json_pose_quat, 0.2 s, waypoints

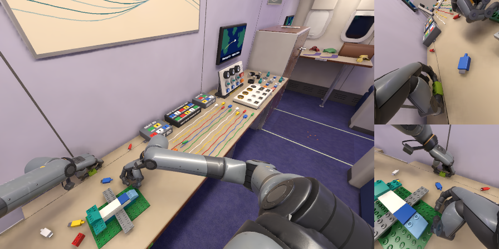R 526 -81 802, -31 39 -87, 91 38 -15, 3, tips 17 32 108, 25 60 109, 6 44 75, -13 40 67. L 717 34 785, 23 5 -97, -42 91 -6, 14, tips 17 -24 108, 26 -67 109, 6 -44 70, -13 -40 62. Base. Head -38 38. Camera 118 -53 1389, 62 -49 -61, -62 -79 0
{"right": {"position": [0.526, -0.081, 0.802], "rotation": [0.245, -0.551, -0.794, -0.075], "gripper": 0.003, "thumb": [0.017, 0.032, 0.108], "index": [0.025, 0.060, 0.109], "middle": [0.006, 0.044, 0.075], "ring": [-0.013, 0.040, 0.067]}, "left": {"position": [0.717, 0.034, 0.785], "rotation": [0.120, -0.216, 0.969, -0.002], "gripper": 0.014, "thumb": [0.017, -0.024, 0.108], "index": [0.026, -0.067, 0.109], "middle": [0.006, -0.044, 0.070], "ring": [-0.013, -0.040, 0.062]}, "base": [0.000, 0.000, 0.000], "head": [-0.663, 0.662]}

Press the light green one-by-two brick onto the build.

{"right": {"position": [0.526, -0.081, 0.801], "thumb": [0.017, 0.033, 0.108], "index": [0.025, 0.061, 0.109], "middle": [0.006, 0.044, 0.076]}, "left": {"rotation": [0.120, -0.217, 0.969, -0.002], "gripper": 0.000, "thumb": [0.019, -0.042, 0.101], "index": [0.025, -0.049, 0.100], "middle": [0.006, -0.044, 0.067], "ring": [-0.013, -0.040, 0.060]}, "head": [-0.662, 0.662]}
